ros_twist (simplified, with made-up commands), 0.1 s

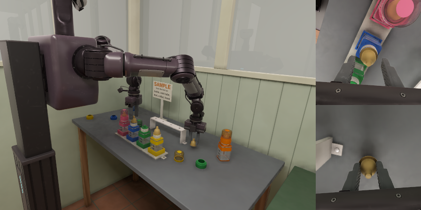R 571 -339 40, 0 0 -100, 25 -97 0, 28. L 393 -35 155, 0 0 -100, 95 31 0, 48. Base. Camera -276 -826 518, 71 65 -27, 68 -73 4

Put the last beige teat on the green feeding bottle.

right_twist: {linear: {x: -0.161, y: 0.165, z: 0.175}, angular: {x: 0.00, y: 0.00, z: 0.00}}
right_gripper: {position: 0.024}
left_twist: {linear: {x: 0.020, y: 0.065, z: 0.130}, angular: {x: 0.01, y: -0.01, z: 0.26}}
left_gripper: {position: 0.048}
cmd_vel: {linear: {x: 0.000, y: 0.000}, angular: {z: 0.00}}
